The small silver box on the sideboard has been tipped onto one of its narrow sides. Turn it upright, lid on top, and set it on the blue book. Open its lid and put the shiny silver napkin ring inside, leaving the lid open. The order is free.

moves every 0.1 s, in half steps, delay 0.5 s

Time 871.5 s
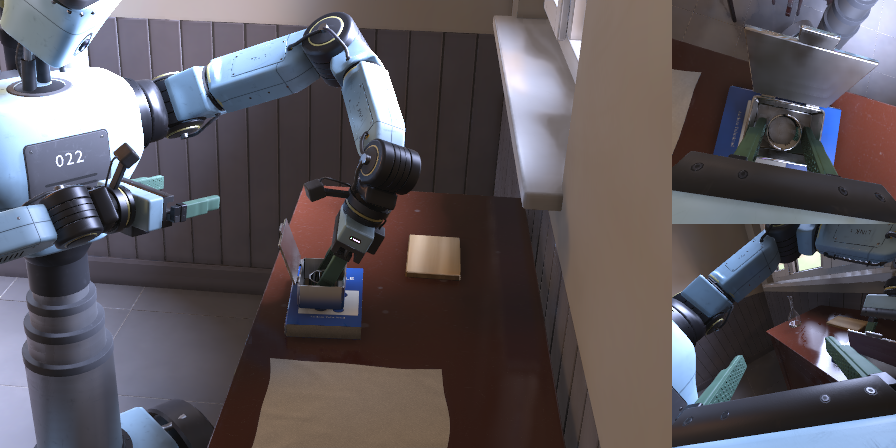C526 R445645575559516579580500440110e350638489 L496674557456590503506500600049e501602626

L530422497
L530420497
L528430499500500500527
L520448499e496500488
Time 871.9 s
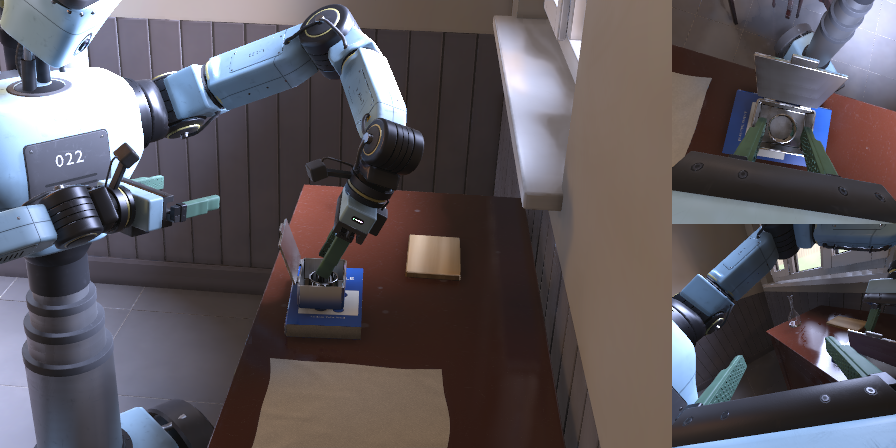C526 R445645575559516579580500440110e350638489 L497664557456590503506500600049e499598626

L512470500e505508491
L506488501
hold
hold
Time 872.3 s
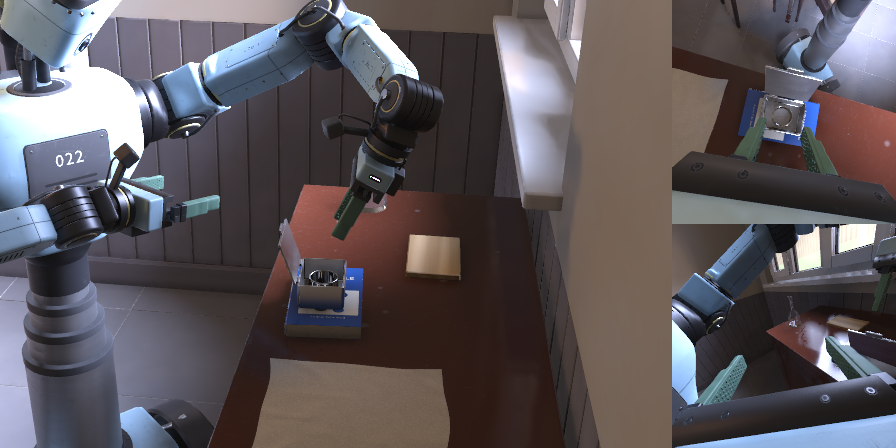C526 R445645575559516579580500440110e350638489 L503647557456590502506500600050e497594624

hold
hold
hold
hold
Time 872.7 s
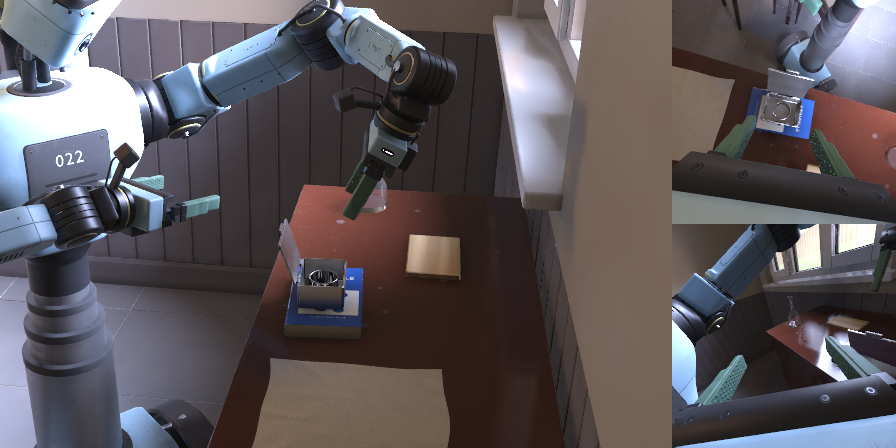C526 R445645575559516579580500440110e350638489 L506641557456590503506500600076e497595623

hold
hold
hold
hold
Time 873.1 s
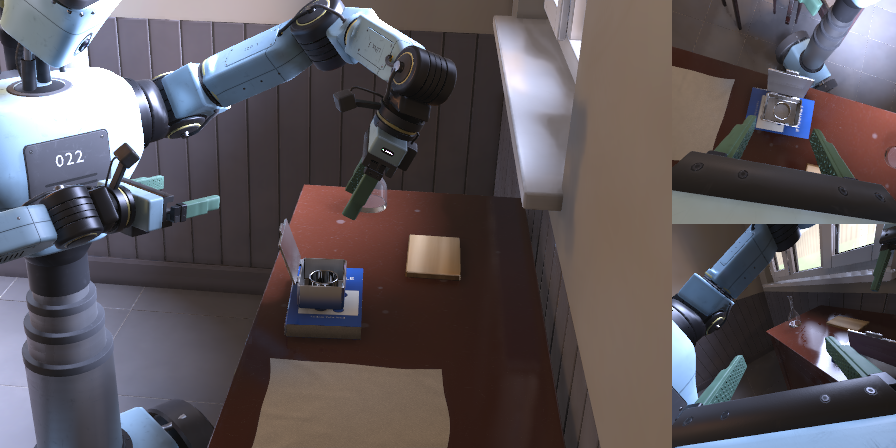C526 R445645575559516579580500440110e350638489 L505641557456590502506500600076e497595623

hold
hold
hold
hold
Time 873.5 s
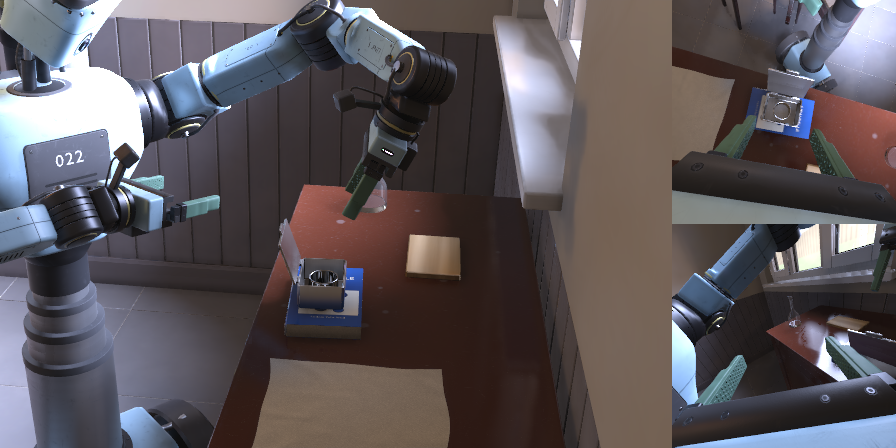C526 R445645575559516579580500440110e350638489 L505641557456590502506500600076e497595623

done
